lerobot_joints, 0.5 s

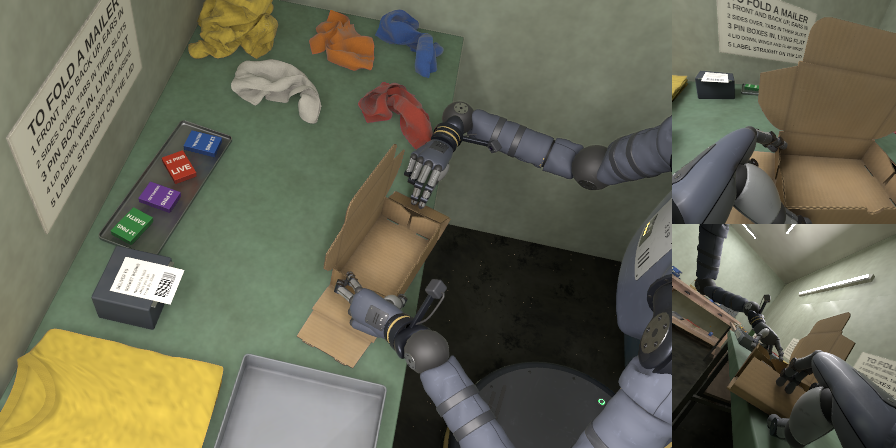R joints 21 21 -3 69 104 -88 -89, 513 -162 31, 7 72 -69, 10 68 73, 36, tips 15 22 124, 24 74 126, 6 72 124, -10 40 66, -22 39 60. L joints 11 38 -31 110 37 -35 58, 525 103 52, 15 -73 -66, -99 -10 -11, 94, tips 17 7 123, 25 -99 126, 6 -105 125, -10 -40 66, -21 -39 60. Torso joints 690. Base. Camera 397 848 1246, 17 -58 -80, -92 -38 7
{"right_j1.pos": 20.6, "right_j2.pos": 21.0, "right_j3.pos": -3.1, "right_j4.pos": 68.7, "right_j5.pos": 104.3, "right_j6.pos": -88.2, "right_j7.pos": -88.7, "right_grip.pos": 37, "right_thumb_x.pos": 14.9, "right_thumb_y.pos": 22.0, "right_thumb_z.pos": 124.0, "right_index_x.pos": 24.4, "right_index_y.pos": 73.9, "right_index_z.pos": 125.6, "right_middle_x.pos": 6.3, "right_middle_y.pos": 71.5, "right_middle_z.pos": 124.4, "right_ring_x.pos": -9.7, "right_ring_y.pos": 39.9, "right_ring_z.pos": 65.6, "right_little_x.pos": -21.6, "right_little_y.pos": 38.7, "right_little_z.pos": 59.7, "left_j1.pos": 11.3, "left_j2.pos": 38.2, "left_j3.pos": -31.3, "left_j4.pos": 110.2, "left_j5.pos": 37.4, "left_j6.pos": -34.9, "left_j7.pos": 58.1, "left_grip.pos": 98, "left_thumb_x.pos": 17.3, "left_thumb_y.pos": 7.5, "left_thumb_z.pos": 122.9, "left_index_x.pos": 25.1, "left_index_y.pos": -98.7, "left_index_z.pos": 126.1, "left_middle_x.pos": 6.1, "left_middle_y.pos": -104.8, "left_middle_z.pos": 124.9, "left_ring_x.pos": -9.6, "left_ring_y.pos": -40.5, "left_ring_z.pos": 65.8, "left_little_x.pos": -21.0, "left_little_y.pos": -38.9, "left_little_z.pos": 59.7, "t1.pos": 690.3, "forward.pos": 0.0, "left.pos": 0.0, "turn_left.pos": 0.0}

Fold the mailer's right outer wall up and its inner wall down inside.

{"right_j1.pos": 20.7, "right_j2.pos": 21.0, "right_j3.pos": -3.3, "right_j4.pos": 73.1, "right_j5.pos": 103.8, "right_j6.pos": -87.0, "right_j7.pos": -84.0, "right_grip.pos": 30, "right_thumb_x.pos": 15.5, "right_thumb_y.pos": 27.3, "right_thumb_z.pos": 123.3, "right_index_x.pos": 23.7, "right_index_y.pos": 70.1, "right_index_z.pos": 124.9, "right_middle_x.pos": 6.2, "right_middle_y.pos": 70.6, "right_middle_z.pos": 124.8, "right_ring_x.pos": -9.7, "right_ring_y.pos": 40.4, "right_ring_z.pos": 63.6, "right_little_x.pos": -20.6, "right_little_y.pos": 39.2, "right_little_z.pos": 57.7, "left_j1.pos": 11.9, "left_j2.pos": 38.2, "left_j3.pos": -32.2, "left_j4.pos": 109.3, "left_j5.pos": 38.9, "left_j6.pos": -35.8, "left_j7.pos": 57.9, "left_grip.pos": 82, "left_thumb_x.pos": 18.9, "left_thumb_y.pos": 6.5, "left_thumb_z.pos": 123.1, "left_index_x.pos": 8.7, "left_index_y.pos": -89.3, "left_index_z.pos": 126.5, "left_middle_x.pos": 15.1, "left_middle_y.pos": -100.1, "left_middle_z.pos": 125.9, "left_ring_x.pos": -9.6, "left_ring_y.pos": -40.5, "left_ring_z.pos": 65.8, "left_little_x.pos": -20.8, "left_little_y.pos": -38.8, "left_little_z.pos": 59.7, "t1.pos": 689.8, "forward.pos": 0.0, "left.pos": 0.0, "turn_left.pos": 0.0}
